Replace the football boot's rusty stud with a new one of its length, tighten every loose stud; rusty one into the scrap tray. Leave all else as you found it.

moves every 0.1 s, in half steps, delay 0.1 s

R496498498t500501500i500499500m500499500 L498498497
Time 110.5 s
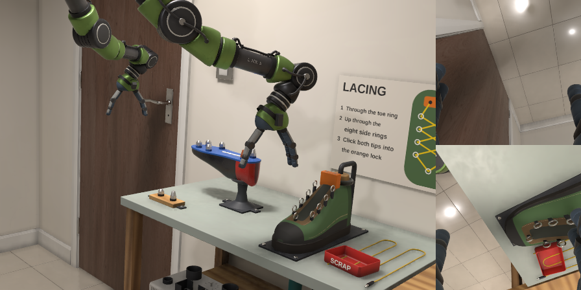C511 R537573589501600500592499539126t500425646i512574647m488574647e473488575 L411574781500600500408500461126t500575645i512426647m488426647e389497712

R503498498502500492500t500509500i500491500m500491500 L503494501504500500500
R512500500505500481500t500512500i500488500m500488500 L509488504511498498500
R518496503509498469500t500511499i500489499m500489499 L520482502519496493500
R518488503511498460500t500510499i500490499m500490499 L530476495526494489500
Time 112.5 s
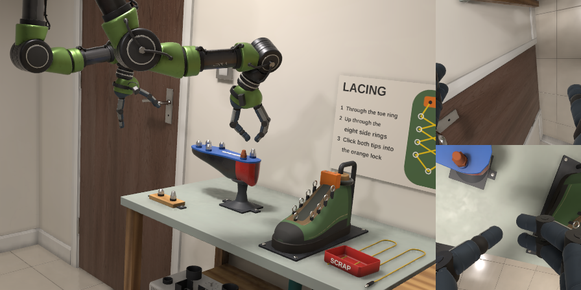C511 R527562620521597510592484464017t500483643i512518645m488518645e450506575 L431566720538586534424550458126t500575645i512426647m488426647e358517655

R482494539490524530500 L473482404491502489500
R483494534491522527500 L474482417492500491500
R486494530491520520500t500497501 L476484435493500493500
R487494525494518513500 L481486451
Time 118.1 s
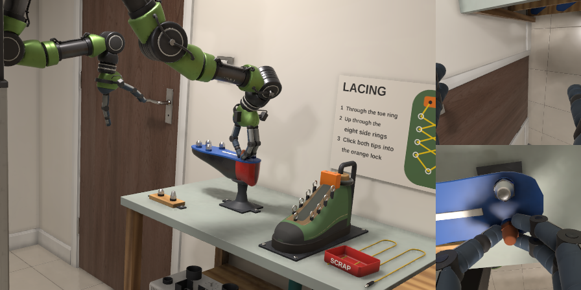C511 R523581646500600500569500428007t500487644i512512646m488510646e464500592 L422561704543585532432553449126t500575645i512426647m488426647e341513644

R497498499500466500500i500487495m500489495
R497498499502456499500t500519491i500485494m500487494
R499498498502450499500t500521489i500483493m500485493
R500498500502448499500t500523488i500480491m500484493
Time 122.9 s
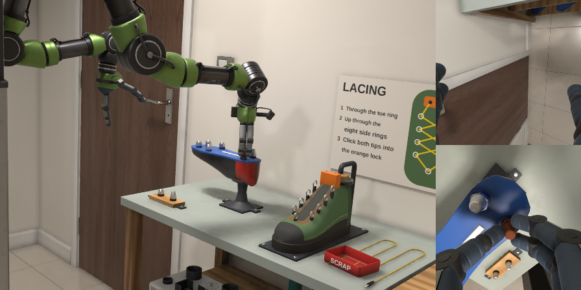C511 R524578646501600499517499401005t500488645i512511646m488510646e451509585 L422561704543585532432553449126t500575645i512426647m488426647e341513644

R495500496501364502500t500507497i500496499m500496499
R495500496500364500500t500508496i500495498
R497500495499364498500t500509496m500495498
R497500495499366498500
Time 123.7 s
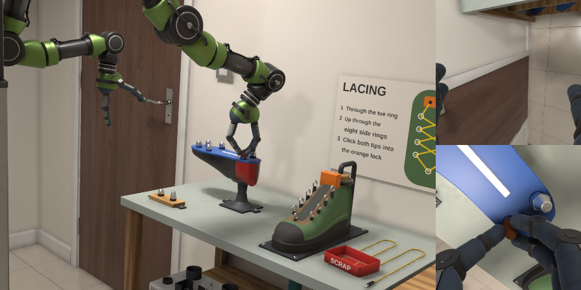C511 R523578645504600502597496525004t500489645i512511646m488509646e472489602 L422561704543585532432553449126t500575645i512426647m488426647e341513644

R500500496497364499500
R501500497497364499500
R499500498496364500500
R499500498496364500500
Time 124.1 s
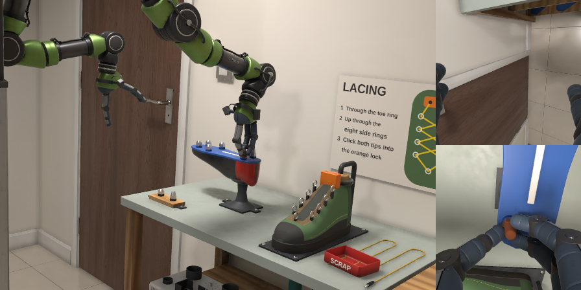C511 R523578645501600504546496588004t500489645i512511646m488509646e470487608 L422561704543585532432553449126t500575645i512426647m488426647e341513644

R499500498494364499500
R500500500496364498500
R498500501496364498500
R497500499498364497500
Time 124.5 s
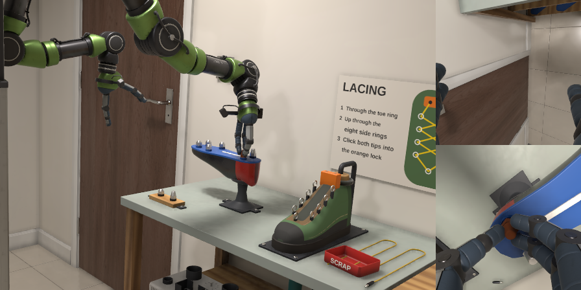C511 R524578645499600502466498594004t500488645i512511646m488509646e459497604 L422561704543585532432553449126t500575645i512426647m488426647e341513644

R497500499498364497500
R497500499500364496500
R496502500501364497500
R496500500501368497500
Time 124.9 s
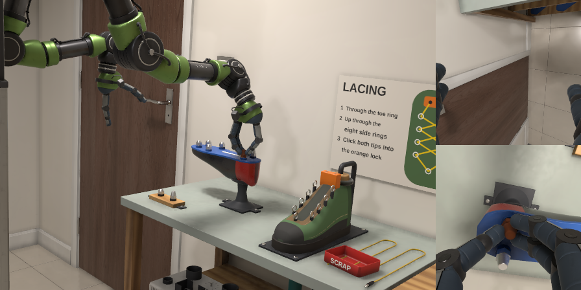C511 R524578645498600500407498538004t500488645i512511646m488509646e448507594 L422561704543585532432553449126t500575645i512426647m488426647e341513644

R497500499501388497500
R497500499502414496500
R497500499502448496500
hold
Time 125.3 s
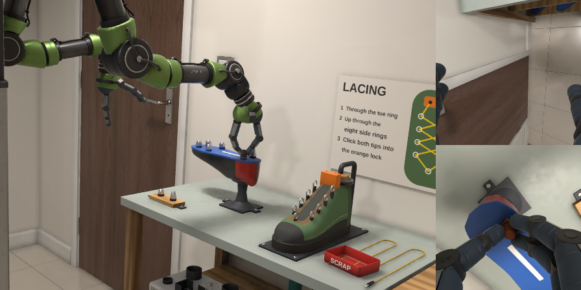C511 R524578646499600500403499474004t500488645i512510646m488509646e442511586 L422561704543585532432553449126t500575645i512426647m488426647e341513644

hold
hold
hold
R496500498500502500500t500505498i500497499m500497498
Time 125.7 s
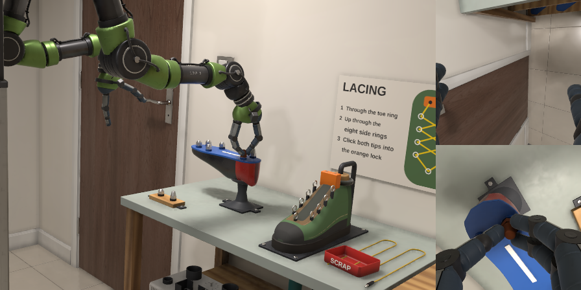C511 R524578646500600500405500469004t500488645i512511646m488509646e441512585 L422561704543585532432553449126t500575645i512426647m488426647e341513644

R496500498500504500500t500499500i500499500m500499500
R496500498500512500500t500499500i500502500m500502500
R496500498500526500500t500498500i500504500m500503500
R496500498500562500500t500497499i500505500m500505500
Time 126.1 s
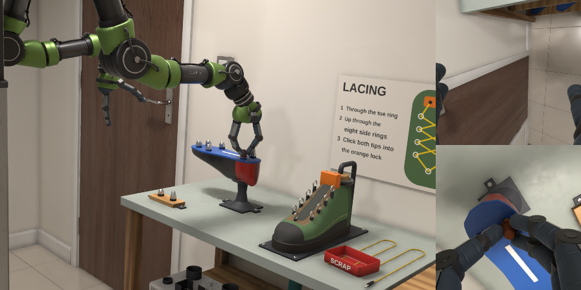C511 R524578646500600500404500473007t500486645i512511646m488510646e441512585 L422561704543585532432553449126t500575645i512426647m488426647e341513644

R498498497500596500500t500494500i500507501m500509501
R499496498500622500500t500494500
R502494499500632500500t500495500
R502494499499638498500t500498500i500502500
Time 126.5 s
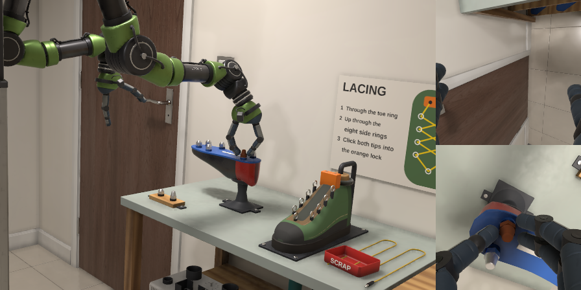C511 R523578645499600501405499531021t500480645i512518646m488518647e444510590 L422561704543585532432553449126t500575645i512426647m488426647e341513644

R500496500497638499500t500501500
R499496498498638501500t500501500i500501500
R499496498501636502500
R498496497503636501500
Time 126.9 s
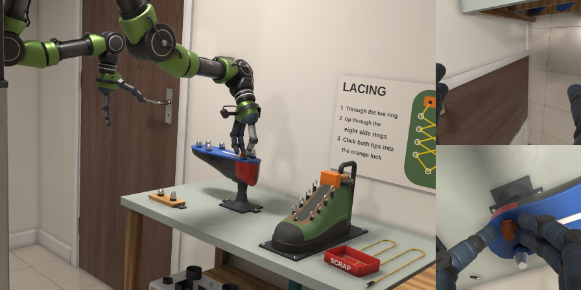C511 R524578645500600501461499592022t500479645i512519646m488519647e455501602 L422561705543585532432553449126t500575645i512426647m488426647e341513644

R496498498503636501500
R498498497503636501500
R498498497503636501500
R498496497503638501500
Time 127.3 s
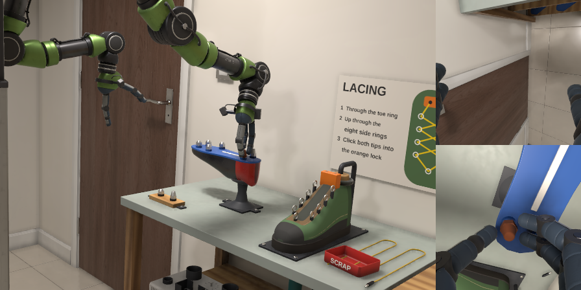C511 R523578645502600503543497590022t500479645i512519646m488519647e467490608 L422561704543585532432553449126t500575645i512426647m488426647e341513644

R496496498500638500500
R496496498499636503500
R497496499499636503500
R499496498500636504500
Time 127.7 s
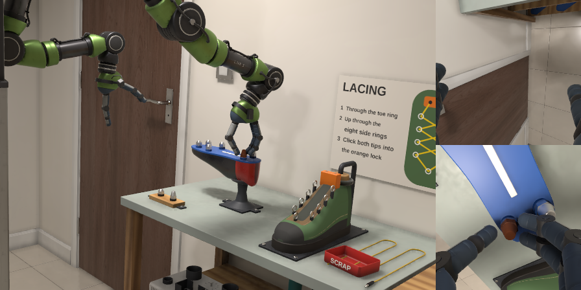C511 R523578645503600501596497527022t500479645i512519646m488519647e473487605 L422561704543585532432553449126t500575645i512426647m488426647e341513644

R497498499502636503500
R497498499503636505500
R497498499502638503500
R497498499504638502500
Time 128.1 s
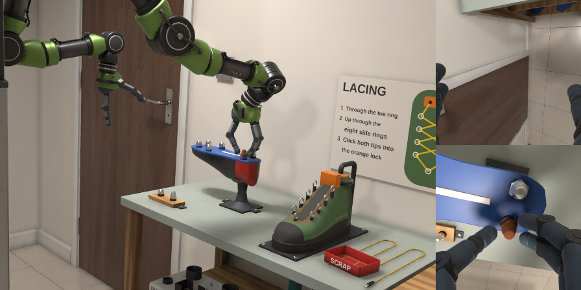C511 R524578646501600499584499446022t500479645i512519646m488519647e467496595 L422561704543585532432553449126t500575645i512426647m488426647e341513644

R496498498503638501500
R496498498502636499500
R499498498502636499500
R500500500502632499500
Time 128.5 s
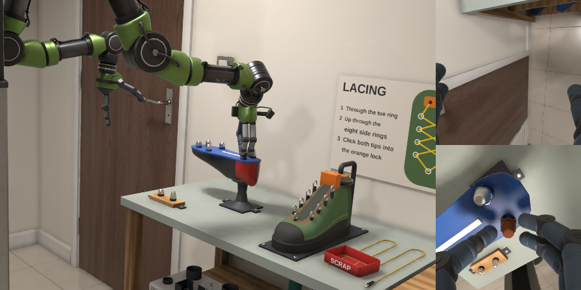C511 R523578645500600499515499401022t500479645i512519646m488519647e454507586 L422561704543585532432553449126t500575645i512426647m488426647e341513644

R500500500502626499500
R498498501502594499500
R498498501501552497500
hold
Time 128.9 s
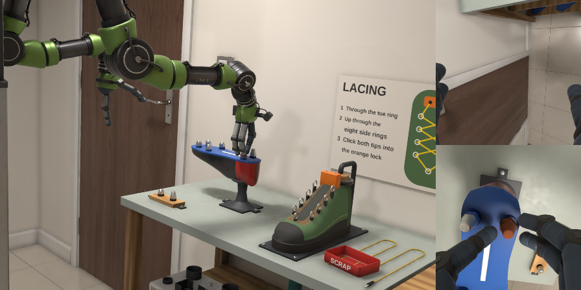C511 R524578646499600501448500415022t500479645i512519646m488519647e444512582 L422561704543585532432553449126t500575645i512426647m488426647e341513644

hold
R499498498500500500500
Rt500501500i500499500m500498499
R499500498500498500500t500504500i500496500m500494499
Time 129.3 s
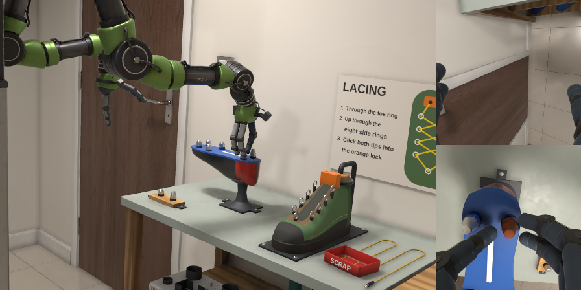C511 R524578646500600500444500417022t500479645i512519646m488519647e443512582 L422561704543585532432553449126t500575645i512426647m488426647e341513644

R497502499500496500500m500495500
R497504499500494500500t500504500i500496500m500496500
R497502499500494500500t500504500i500496500m500496500
R499500498500488500500t500504500i500496500m500496500
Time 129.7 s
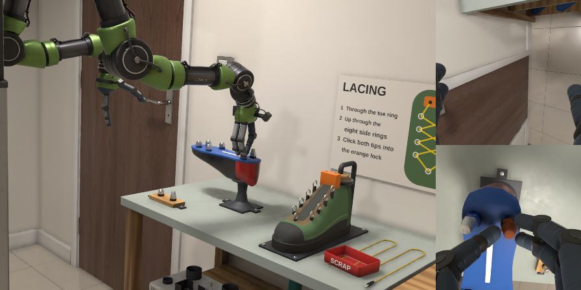C511 R524578646500600500447500415013t500484645i512515646m488514646e443512582 L422561704543585532432553449126t500575645i512426647m488426647e341513644

R499500498500478500500t500504500i500496500
R497500499500456500500t500501500i500499500m500499500
R497500499500434500500t500504498i500498499m500497499
R497500499500408500500
